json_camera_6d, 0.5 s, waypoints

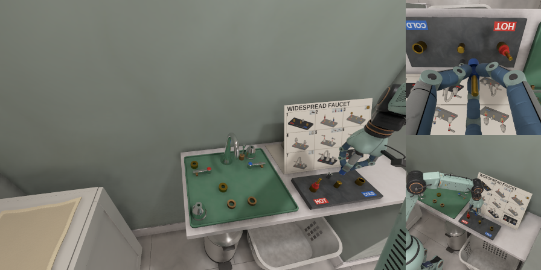R 504 108 582, -1 78 63, -93 -23 27, 8, tips 0 -11 146, 11 6 147, -11 7 146. Base. Camera 604, 0 -78 -63
{"arm": {"position": [0.504, 0.108, 0.582], "rotation": [-0.357, 0.585, -0.728, -0.934, -0.228, 0.275], "gripper": 0.008, "thumb": [0.000, -0.011, 0.146], "index": [0.011, 0.006, 0.147], "middle": [-0.011, 0.007, 0.146]}, "base": [0.000, 0.000, 0.000]}

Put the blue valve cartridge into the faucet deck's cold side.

{"arm": {"position": [0.626, 0.125, 0.619], "rotation": [-0.368, 0.585, -0.723, -0.930, -0.228, 0.289], "gripper": 0.017, "thumb": [0.000, 0.011, 0.132], "index": [-0.018, -0.010, 0.124], "middle": [0.017, -0.010, 0.124]}, "base": [0.000, 0.000, 0.000]}
